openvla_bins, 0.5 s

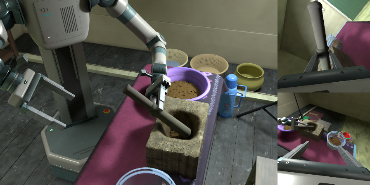R -237 58 918, 77 50 40, -2 64 -77, 128. L 74 78 1188, -9 71 -70, -58 53 62, 44. Camera 1036, -5 -77 -64

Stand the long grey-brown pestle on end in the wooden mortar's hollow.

128 128 128 128 128 128 255 131 130 129 128 127 129 67
